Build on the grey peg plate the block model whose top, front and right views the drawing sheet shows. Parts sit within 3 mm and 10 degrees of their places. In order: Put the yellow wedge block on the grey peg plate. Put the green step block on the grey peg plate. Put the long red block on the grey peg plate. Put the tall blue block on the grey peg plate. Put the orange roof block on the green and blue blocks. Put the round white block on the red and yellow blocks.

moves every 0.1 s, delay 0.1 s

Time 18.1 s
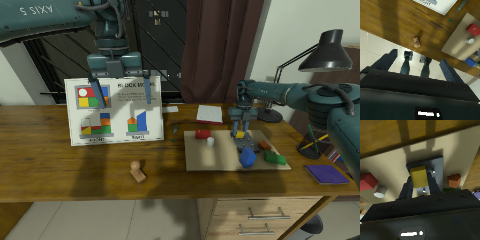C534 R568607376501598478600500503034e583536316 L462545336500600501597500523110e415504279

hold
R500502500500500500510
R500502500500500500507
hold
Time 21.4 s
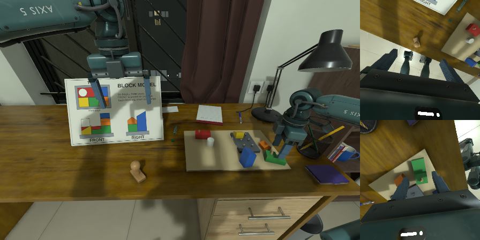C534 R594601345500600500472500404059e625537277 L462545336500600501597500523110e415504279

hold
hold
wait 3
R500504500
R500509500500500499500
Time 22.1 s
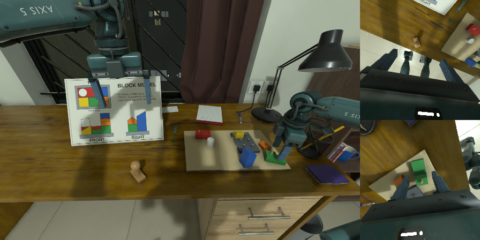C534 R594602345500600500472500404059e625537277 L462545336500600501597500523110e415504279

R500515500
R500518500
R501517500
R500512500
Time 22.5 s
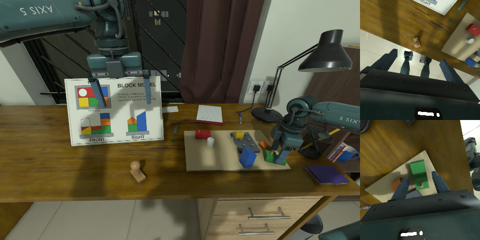C534 R594607345500600500472500404059e625538278 L462545336500600501597500523110e415504279

R500506500
hold
hold
R500500499500500500466
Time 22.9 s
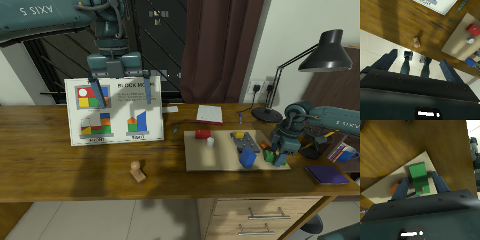C534 R594611345500600500472500404059e625538278 L462545336500600501597500523110e415504279

hold
hold
hold
hold
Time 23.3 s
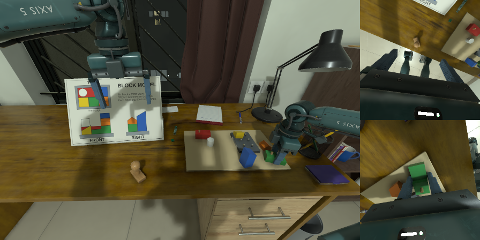C534 R594611344500600500472500404035e625539278 L462545336500600501597500523110e415504279

hold
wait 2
R498493502500497500500
R496485503500492500500
R493475506500486500500
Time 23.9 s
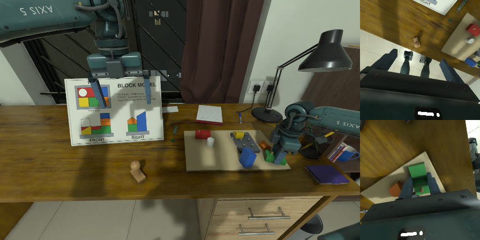C534 R594610345500600500474500403034e625538278 L462545336500600501597500523110e415504279

R491470507499481500500
R489467509499476500500
R488467510500474500500
R488467510500473500500
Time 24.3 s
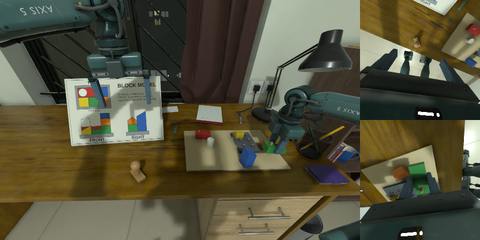C534 R590598348500600500501500400034e623536281 L462545336500600501597500523110e415504279

R487468510500473500500
R487474510500473500500
R487482510499473500500
R488490511500473500500e490490512
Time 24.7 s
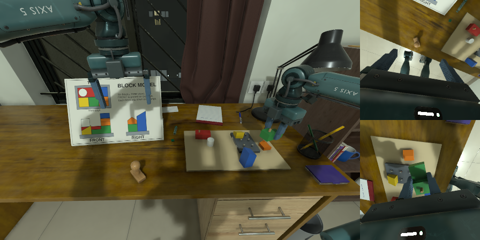C534 R584584352500600500545500411034e619530287 L462545336500600501597500523110e415504279

R488497510500473500500e490492512
R488503510500473500500e491495511
R487507510500473500500
R487512511500473500500
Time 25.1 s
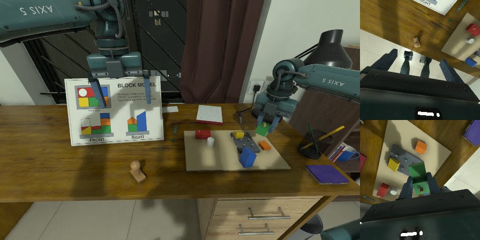C534 R579583356501600500573499432034e615528291 L462545336500600501597500523110e415504279

R487516510500473500500
R488518510500473500500
R488518510500473501500
R488518510500475501500
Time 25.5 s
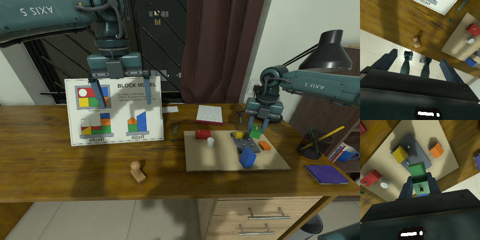C534 R573589361501600499594499467034e611529296 L462545336500600501597500523110e415504279

R489517508501478500500
R493513506501483500500
R495509504500489500500
R498505502500495500500
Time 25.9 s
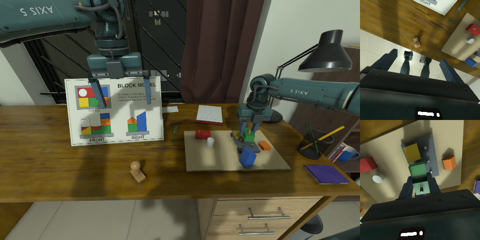C534 R569596364500600500600500499034e608531300 L462545336500600501597500523110e415504279

hold
hold
hold
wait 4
R499501499501499500500
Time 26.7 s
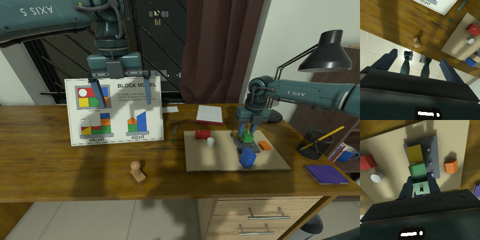C534 R568597365500600500600500503034e607532301 L462545336500600501597500523110e415504279

R499503499
R500505499
R500506499
R500506500
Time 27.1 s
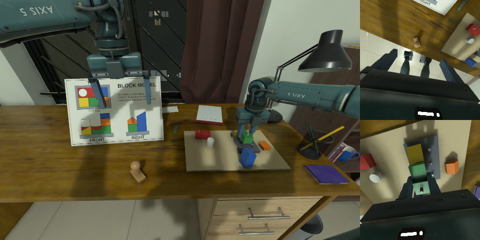C534 R568599364500600501600500504034e607532301 L462545336500600501597500523110e415504279

R500505500
R500505500
R500505500
R500506500
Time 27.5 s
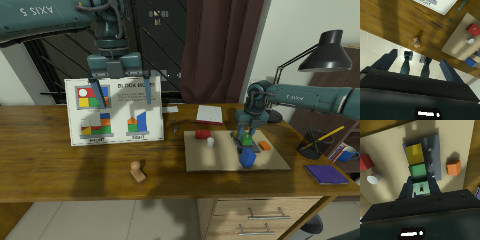C534 R568601364500600501600500504034e607533301 L462545336500600501597500523110e415504279

R500506500
R500506500
R500505501e499498500
R500505501
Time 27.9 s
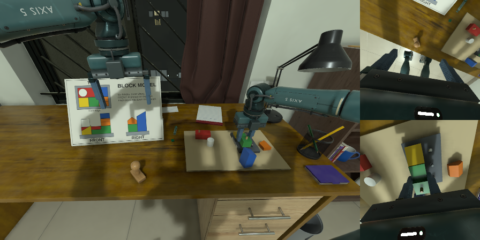C534 R568604364500600501600500504034e607534301 L462545336500600501597500523110e415504279

R500505501
R500506500
R500506500
R500505500
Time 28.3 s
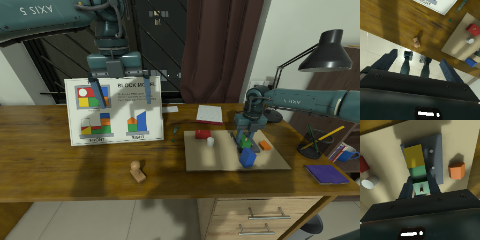C534 R568606364500600501600500504034e607534302 L462545336500600501597500523110e415504279

R500504500
hold
hold
R500501500500500500510
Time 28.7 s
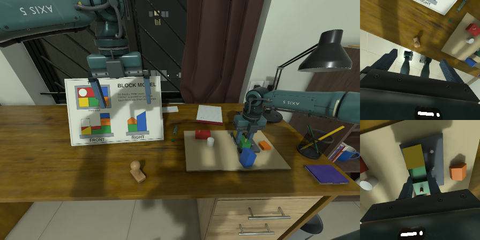C534 R568607365500600501600500504034e606534302 L462545336500600501597500523110e415504279

R500501500500500500506
hold
hold
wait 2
R500484500
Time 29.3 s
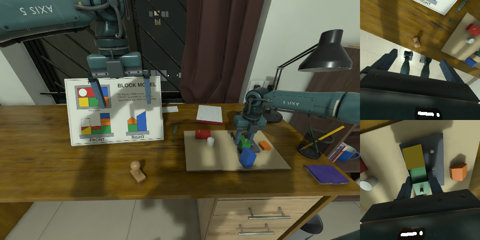C534 R568608364500600501600500504040e606534302 L462545336500600501597500523110e415504279

R499469500
R493462502
R487466504500501500540
R476479508499501500540
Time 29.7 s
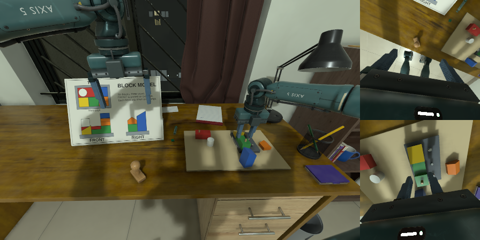C534 R567597365500600501600500504040e607531301 L462545336500600501597500523110e415504279

R467493512499501500540
R460500515500502500540e468495523
R456501516500503500536e464494522
R454504516
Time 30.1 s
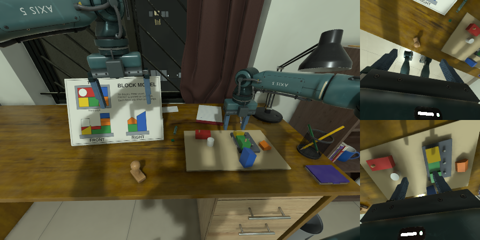C534 R551592370500600500600500501072e593527310 L462545336500600501597500523110e415504279

R455510516500502500500
R457517516500502500500
R462521514500502500500
R472519510
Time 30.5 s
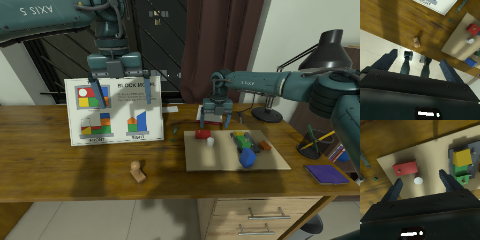C534 R535596376500600500600500498095e579530317 L462545336500600501597500523110e415504279

R483513506501501501500
R492506503
hold
hold
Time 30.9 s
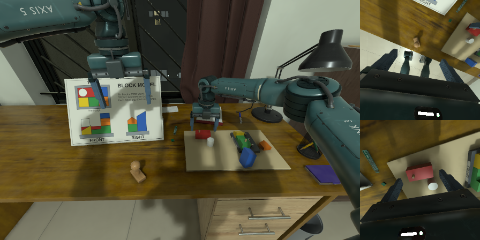C534 R526602379500600500600500497095e570534320 L462545336500600501597500523110e415504279

hold
hold
R500503501500501499500
R501508502
R501513501
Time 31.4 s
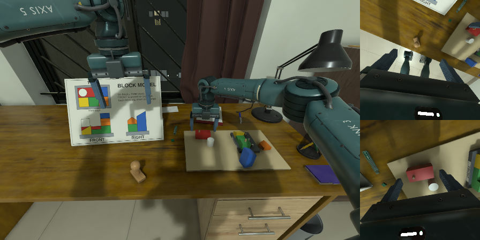C534 R526603379501600500600499496095e570534320 L462545336500600501597500523110e415504279

R500516500
R500514500
R500510500
R500505500
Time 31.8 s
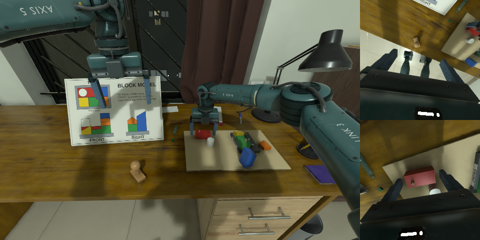C534 R526609379501600500600499496095e569537320 L462545336500600501597500523110e415504279

hold
hold
R500500500500500500466
hold
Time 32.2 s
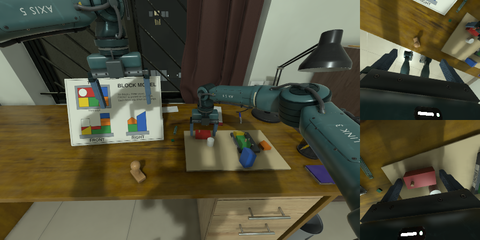C534 R526609379501600500600499496095e569537320 L462545336500600501597500523110e415504279

hold
hold
hold
hold
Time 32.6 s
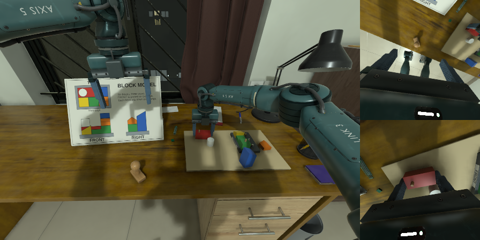C534 R526609379501600500600499496071e569537320 L462545336500600501597500523110e415504279

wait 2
R500491500
R500481500500501500500
R504470500500504500500
R509463499499508500500
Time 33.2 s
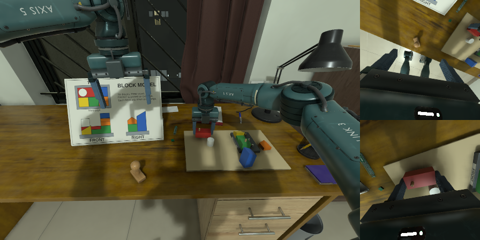C534 R526606379501600500600499495071e570535320 L462545336500600501597500523110e415504279

R517459497499514500500
R524459496500519500500
R529459496500524500500
R531461496500527500500
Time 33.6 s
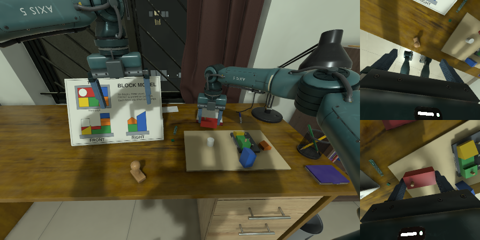C534 R533589379500600500597500476071e576527317 L462545336500600501597500523110e415504279

R532467496500528500500
R533478496500527500500e520487487
R533493496500527500500
R532505496500527500500
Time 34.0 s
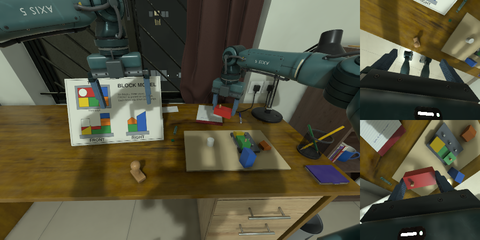C534 R547575377500600500580500439071e585521312 L462545336500600501597500523110e415504279

R532516496500527500500
R532523496500527500500
R533527496500527500500
R532527496500527500500
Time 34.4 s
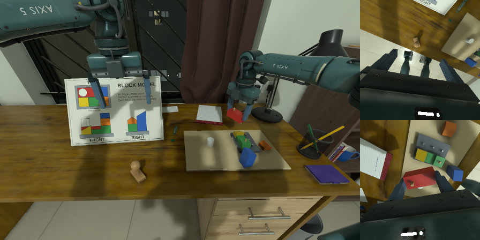C534 R562582375500600500544500410071e597524307 L462545336500600501597500523110e415504279

R530526496500525500500
R526524497500522500500
R519519498500517500500
R512512499500511500500
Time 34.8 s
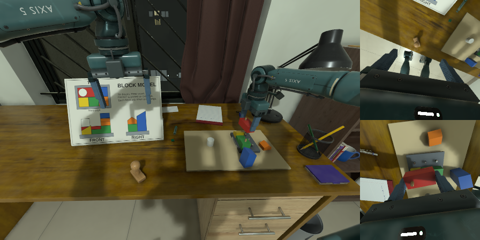C534 R573592374500600500514500401071e602528305 L462545336500600501597500523110e415504279

R506506499
R502501500500501500500
hold
hold
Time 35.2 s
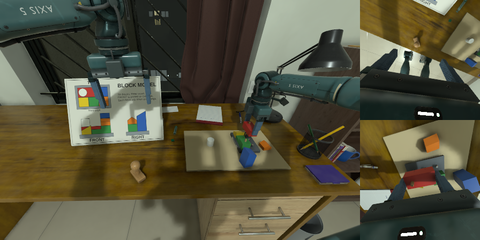C534 R577595374500600500503500400071e603529304 L462545336500600501597500523110e415504279

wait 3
R500500500
R501502500
R501503500
R501504500
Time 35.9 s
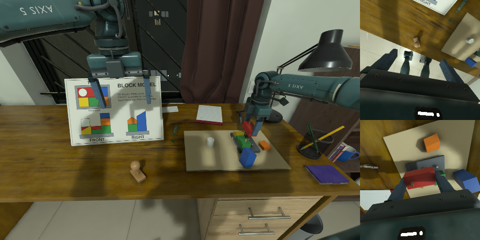C534 R577596374500600500504500400071e603529304 L462545336500600501597500523110e415504279

R500505500
R500506500
R500505500
R500505500
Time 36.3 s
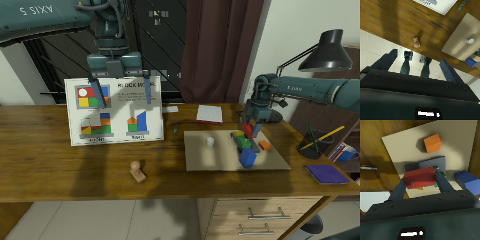C534 R577598374500600500504500400071e603530304 L462545336500600501597500523110e415504279

R500505500
R500505500
R500505500
R500505500
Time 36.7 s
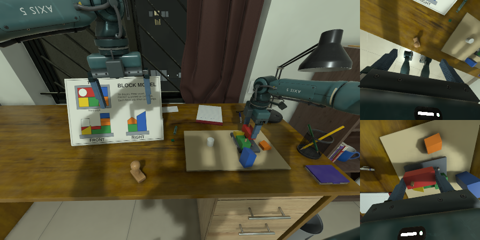C534 R577600374500600500504500400071e603531304 L462545336500600501597500523110e415504279

R500505500
R500505500
R499505500
R499505500
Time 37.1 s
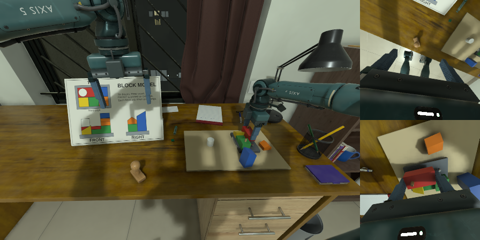C534 R577603374500600500504500400071e603532305 L462545336500600501597500523110e415504279

R499505500
R500505500
R500505500
R500505500
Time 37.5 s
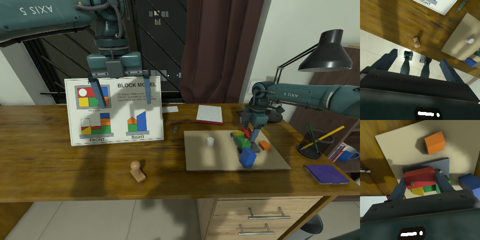C534 R577605374500600500504500400071e602533305 L462545336500600501597500523110e415504279

R500504500
hold
hold
R500501500500500500510
R500501500500500500506
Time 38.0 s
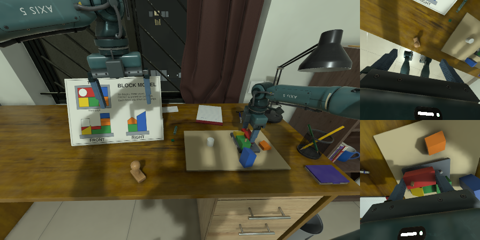C534 R577606374500600500504500400071e602533305 L462545336500600501597500523110e415504279

hold
hold
hold
hold
R500484500e500491499
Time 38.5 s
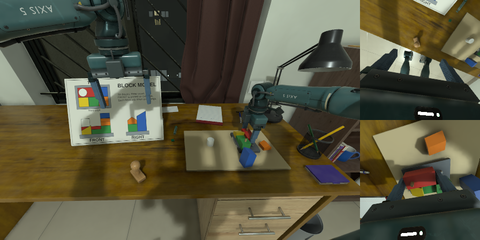C534 R577606374500600500504500400077e602533305 L462545336500600501597500523110e415504279

R500469499e501485497
R497462493500499500500
R494466486500498500482
R490478476500496500500
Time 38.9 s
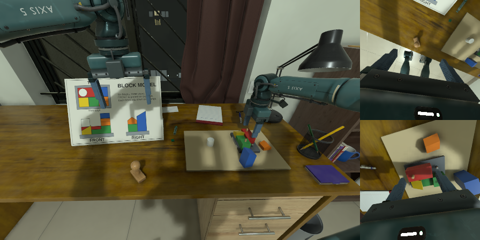C534 R576594372500600500505500400077e605527302 L462545336500600501597500523110e415504279

R487493466500494500500
R484500458499493500500
R482501455499492500500
R482500456500492500500
